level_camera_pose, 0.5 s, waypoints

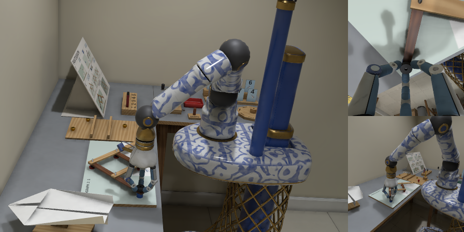R -27 810 1242, -1 100 0, 87 1 50, 22, tips 0 -19 146, 17 10 146, -16 8 146. Base. Camera 862, 4 40 91, 99 -10 0
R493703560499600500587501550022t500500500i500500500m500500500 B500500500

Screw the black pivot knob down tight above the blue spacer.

R493702561499600500586500550030t500495501i503502500m496502501
